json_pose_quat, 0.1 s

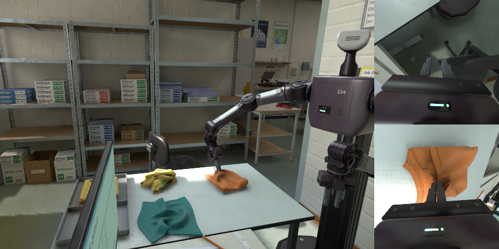R 481 -418 45, 4 60 -80, 5 80 60, 3. L 415 222 163, 0 0 -100, -73 68 0, 26. Base. Camera 1277 681 662, -45 -86 -24, -89 46 2
{"right": {"position": [0.481, -0.418, 0.045], "rotation": [0.010, 0.027, 0.948, 0.316], "gripper": 0.003}, "left": {"position": [0.415, 0.222, 0.163], "rotation": [0.001, -0.398, 0.917, -0.001], "gripper": 0.026}, "base": [0.000, 0.000, 0.000]}

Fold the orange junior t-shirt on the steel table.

{"right": {"position": [0.481, -0.421, 0.036], "rotation": [0.011, 0.029, 0.946, 0.324], "gripper": 0.005}, "left": {"rotation": [0.001, -0.398, 0.917, -0.002]}}
